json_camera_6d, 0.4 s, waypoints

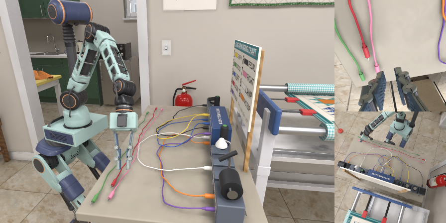R -157 187 798, 2 98 -18, 100 -2 0, 21. Base. Camera 548, 0 -94 -35
{"arm": {"position": [-0.157, 0.187, 0.798], "rotation": [0.004, 0.176, 0.984, 1.000, -0.020, -0.001], "gripper": 0.021}, "base": [0.000, 0.000, 0.000]}

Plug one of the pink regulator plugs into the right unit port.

{"arm": {"position": [-0.193, 0.217, 0.764], "rotation": [0.155, 0.168, 0.974, 0.985, 0.049, -0.165], "gripper": 0.021}, "base": [0.000, 0.000, 0.000]}
